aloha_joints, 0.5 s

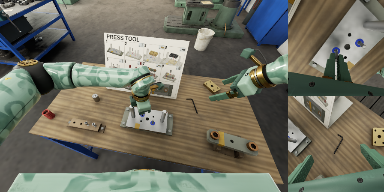R joints 89 84 -91 126 -111 65 -21, 421 -307 186, 36 34 -87, 70 -71 1, 110. L joints 81 15 -97 102 -137 99 -17, 388 9 71, 1 -1 -100, -97 -25 -1, 6. Torso joints 382. Base. Head 0 54. Camera 124 0 549, 59 0 -81, 0 -100 0
[1.407, 0.264, -1.684, 1.777, -2.388, 1.734, -0.305, 0.06, 1.556, 1.461, -1.588, 2.193, -1.937, 1.130, -0.362, 1.00, 0.382, 0.000, 0.000, 0.000, 0.001, 0.942]

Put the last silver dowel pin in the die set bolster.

[1.392, 0.253, -1.699, 1.758, -2.399, 1.722, -0.301, 0.00, 1.556, 1.462, -1.588, 2.193, -1.937, 1.130, -0.362, 1.00, 0.382, 0.000, 0.000, 0.000, 0.000, 0.942]
